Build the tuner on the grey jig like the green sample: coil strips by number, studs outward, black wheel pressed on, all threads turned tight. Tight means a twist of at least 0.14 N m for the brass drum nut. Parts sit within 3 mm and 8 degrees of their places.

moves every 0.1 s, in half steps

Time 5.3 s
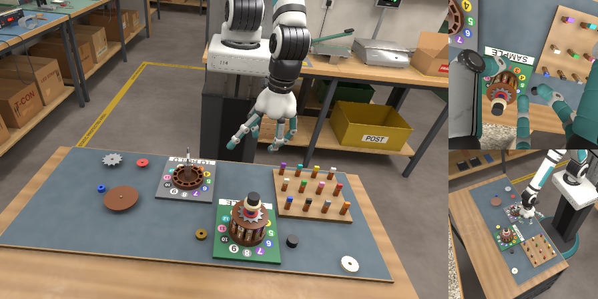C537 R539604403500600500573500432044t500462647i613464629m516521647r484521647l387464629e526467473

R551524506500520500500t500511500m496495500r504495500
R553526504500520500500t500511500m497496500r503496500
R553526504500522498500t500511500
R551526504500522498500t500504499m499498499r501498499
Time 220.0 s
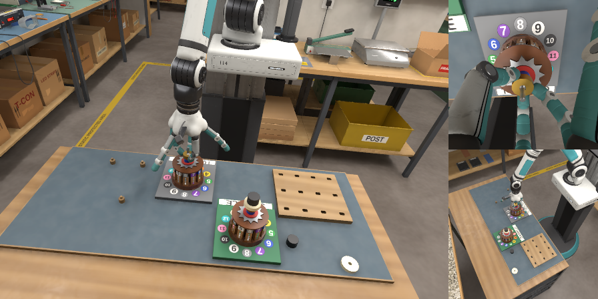C537 R483627412500600500450500586024t500479646i608465633m511516646r488517647l391464631e501477461

Rt500511495i493502505m496492496r506491495l506502505
Rt500513493i494502505m495491495r507489494l506502504
R500498502500514500500t500520488i494502504m491485491r511484490l505502504
R500498502500530500500t500524485i494502504m489482488r513480487l505502504
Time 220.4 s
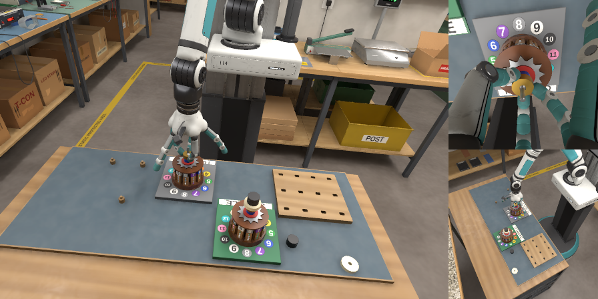C537 R483627412500600500456500590022t500480646i601467639m511515646r490517646l397467636e501477461

R500498502500538500500t500524485m488482488l504501503
R500498502500538500500t500520488i494502503m489487491r508483490l506502504
R500496502500534500500t500517491i494502503m490490493r505484492l507502504
R500496502500530500500t500519489i494502503m487489491r505481490
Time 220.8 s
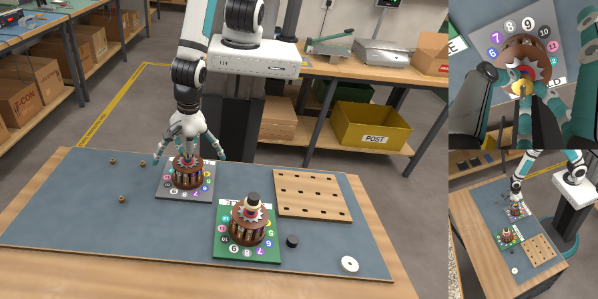C537 R484627412500600500481500598022t500480646i594469643m514512646r492518646l404469641e501477461

R498498502500528500500t500521487i494502503m485488490r506479489l505502503
R498498502500524500500t500519489i496501502m487488491r508483490
R498496502498516500500t500508496i501500500m493496497r504493497l500500501
Rt500499500i503499498m499501500r501501500l498499499
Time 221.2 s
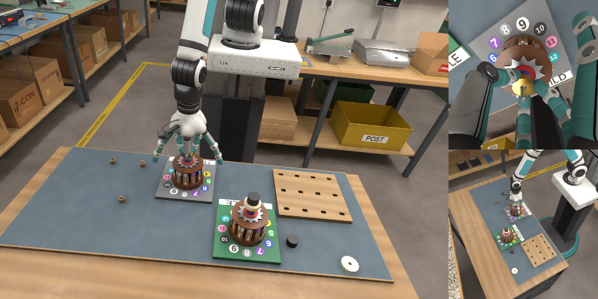C537 R484627412500600500495500600023t500480646i591470644m516512646r490517647l406470643e501477461

R498496502500502500500m499502500r500501500
Rt500499500r500501500
Rm500501499r500501499
Rt500498499m501502499r499502499l499500499
Rt500497499m502503499r498503499
